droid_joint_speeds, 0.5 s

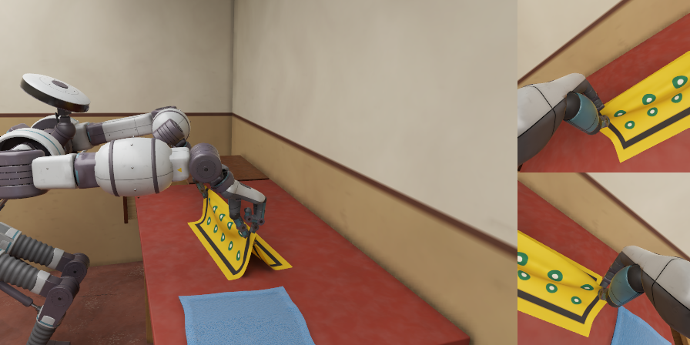R joints -12 108 54 76 109 -53 -14, 831 -642 920, 7 1 -100, 98 21 8, 0, tips 21 50 152, 25 69 153, 9 56 79. L joints 143 -3 -89 88 63 -99 100, 737 -289 920, 7 0 -100, -97 -21 -7, 0, tips 22 -50 152, 25 -69 154, 9 -56 79. Torso joints 207. Base. Camera 655 -1689 1379, 18 95 -26, 98 -18 4

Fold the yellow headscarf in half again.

[0.21, -0.11, 0.14, 0.03, 0.08, -0.21, -0.18, 1.00, 0.000, 0.000, 0.000, 0.000, 0.000, 0.000, 0.000, 0.000, 0.000, 0.33, -0.09, 0.03, 0.05, 0.21, -0.22, 0.20, 1.00, 0.000, 0.000, 0.000, 0.000, 0.000, 0.000, 0.000, 0.000, 0.000, 0.001, 0.000, 0.000, 0.000]
